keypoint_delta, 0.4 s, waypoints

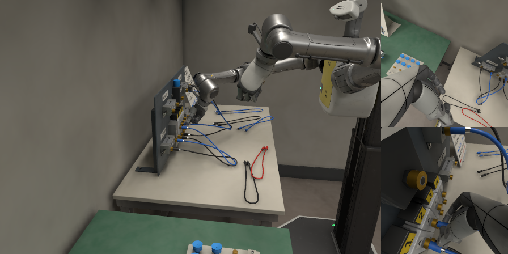R -21 626 1591, -55 78 -28, 15 42 89, 0, tips 18 39 121, 19 62 122, 7 49 67, -11 47 60. L 195 295 1033, 24 66 71, 67 -64 37, 12, tips 16 -30 122, 18 -71 123, 6 -47 80, -11 -43 71. Base. Camera 759, 0 37 93, 100 0 0

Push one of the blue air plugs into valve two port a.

R494504500499498496501502504t503526488i506475484m500500500r500500499 L498500500504498502498504499t500501500i500500500m500500500r500500501 B500501500
